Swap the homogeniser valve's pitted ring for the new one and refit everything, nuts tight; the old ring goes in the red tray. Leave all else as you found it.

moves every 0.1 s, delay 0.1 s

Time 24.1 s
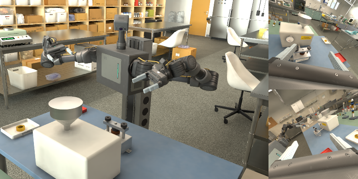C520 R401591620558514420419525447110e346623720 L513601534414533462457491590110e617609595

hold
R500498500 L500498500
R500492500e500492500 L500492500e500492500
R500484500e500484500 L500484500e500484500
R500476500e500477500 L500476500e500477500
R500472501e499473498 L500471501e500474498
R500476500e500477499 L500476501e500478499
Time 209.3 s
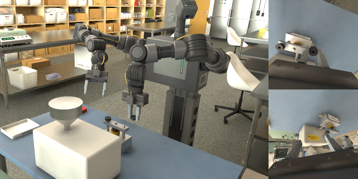C520 R459621548498568427600508504080e425558649 L509631507500600501587500450028e570548511

L479502493499482500500
L481502494500485501500
L485503495500489501500
L491502496500493501500
L495502498500496500500
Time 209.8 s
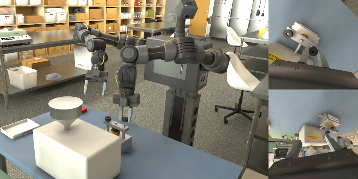C520 R459621548498568427600508504080e425558649 L500632504500600501596501474028e560552517

hold
hold
hold
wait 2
L501504500499499500500
L500508500e501510496
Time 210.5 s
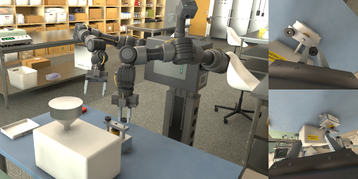C520 R459621548498568427600508504080e425558649 L499633503500600501597501476028e558553519

L500511500e500512496
L500510500e500510497
L500509500
L500507501
L500505500
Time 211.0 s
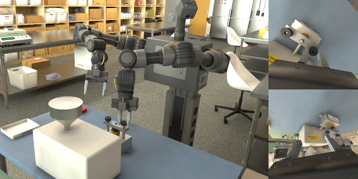C520 R459621548498568427600508504080e425558649 L499637503500600500597500477028e558558517

hold
hold
L500501500500523500500e502492501
L500501500500545500500
L500501500500559500500
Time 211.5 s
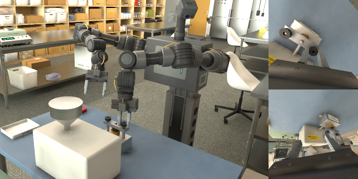C520 R459620549498568427600508504080e425558649 L499638503500600500595500469028e558557517

L501501500500559500500
L501501500500560500500
L501501500499559500500e501486505
L501501500499560500500
L501501499499559500500e499492504
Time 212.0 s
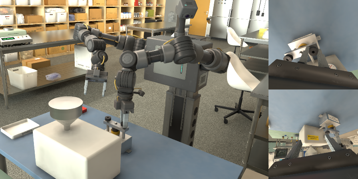C520 R459621549498568427600508504080e425558649 L499638503499600500525500403028e558551519

L501501499499560500500e499498501
L501501499499559500500
L501501499499559500500e499499501
L501501499499559500500e499501500
L501501499499559500500e500503498
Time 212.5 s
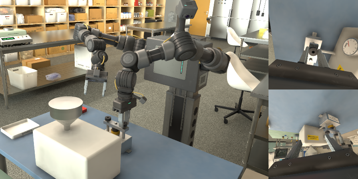C520 R459621549498568427600508504080e425558649 L499638504499600500431500427028e558549521

L501501499499559500500e500501499
L501501499499560500500e500500500
L500501499499559501500e501500499
L500501499499560501500e501500499
L500501499499560501500e501500499
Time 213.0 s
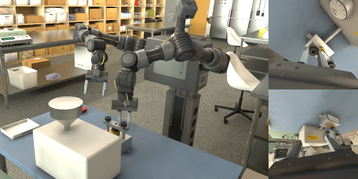C520 R459621549498568427600508504080e425558649 L499638504500600501402500519028e558549521

L500501499499560501500e500500499
L500501499499559501500e502501497
L500501499499560501500
L500501499499560501500e501499499
L500501499499559500500e501501499
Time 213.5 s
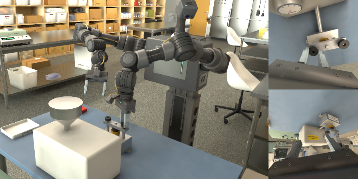C520 R459621549498568427600508504080e425558649 L499638504500600500464500593028e558549521

L500501499499559500500e501503498
L500501499499559500500e500501499
L500501499499560500500e500500500
L500501499499560500500e501500499
L500501500499560500500e500500500
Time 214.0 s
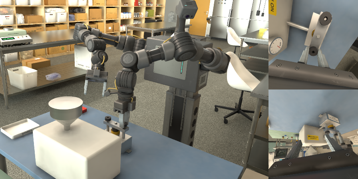C520 R459621549498568427600508504080e425558649 L499638503500600500568500574028e558549521

L500501500499560500500
L500501500499559500500
L500501500499560500500
L500501500499555500500e498484511
L500501500499537500500
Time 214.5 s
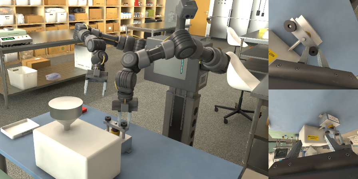C520 R459621549498568427600508504080e425558649 L499638503500600500600500492028e558546523

L500501500500516500500
hold
hold
L501501500500500500510
hold
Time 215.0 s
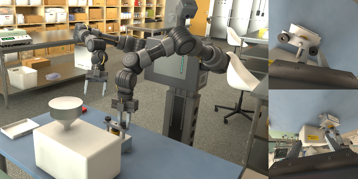C520 R459621549498568427600508504080e425558649 L499638503500600500591500460028e557543525

hold
hold
L500499500499496501500
L499499500500477501500
L500500500500456500500
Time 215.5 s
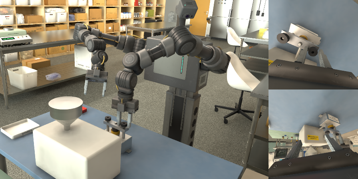C520 R459621548498568427600508504080e425558649 L499639503499600499593500463038e557543525

L500500500501443500500
L500501500500441500500
L500499499500441500500e502517490
L501500500500441500500
L500500500500441501500
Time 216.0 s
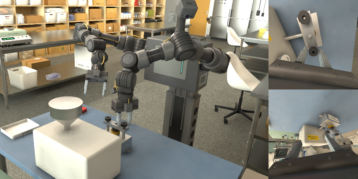C520 R459621549498568427600508504080e425558649 L499638503500600500584501554038e558548521

L500500500500441500500
L500500500501441500500
L500499500501441500500e500506498
L500500500500441500500e502501499
L500500500500441500500e500498501
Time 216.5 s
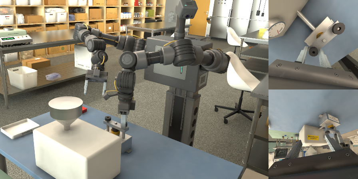C520 R459621548498568427600508504080e425558649 L499638503499600500499500600038e558555518

L501500501500440500500
L500499500500440500500e501502499
L500500500500440500500e501499500
L500500500500441500500e501497501
L500500501500441500500e500499501
